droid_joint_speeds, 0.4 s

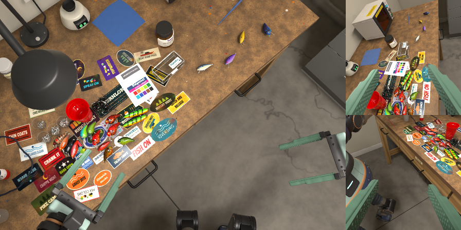R joints 81 39 -43 96 -52 90 -28, 376 -65 288, -24 79 -56, 97 20 -13, 80. L joints -6 80 75 120 -72 95 -7, 329 379 359, 81 -29 -51, -48 -83 -30, 80. Torso joints 321. Camera 292 219 982, 26 2 -97, 8 -100 0

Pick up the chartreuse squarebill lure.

[0.00, 0.00, 0.00, 0.00, 0.00, 0.00, 0.00, 0.00, -0.16, -0.23, -0.15, 0.17, -0.51, 0.06, 0.37, 0.50, 0.000]
